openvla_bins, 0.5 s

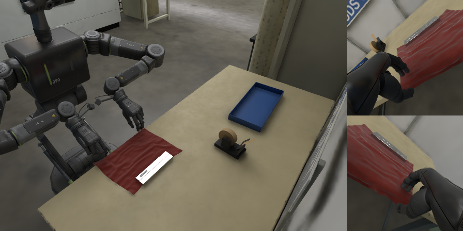R -314 162 995, 21 85 49, 75 18 -64, 35, tips 15 22 124, 24 72 125, 7 72 125, -10 40 66, -21 39 60. L -182 55 1119, 21 85 49, -75 -18 64, 36, tips 15 -22 124, 24 -72 125, 6 -72 125, -10 -40 66, -21 -39 60. Base. Camera 1592, 0 -76 -64

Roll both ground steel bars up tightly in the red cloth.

126 136 134 97 153 101 106 128 127 128 128 129 128 128 130 128 128 128 128 128 128 128 128 135 136 97 152 99 105 128 129 128 128 126 128 128 127 128 128 128 128 128 128 128 128 128 128
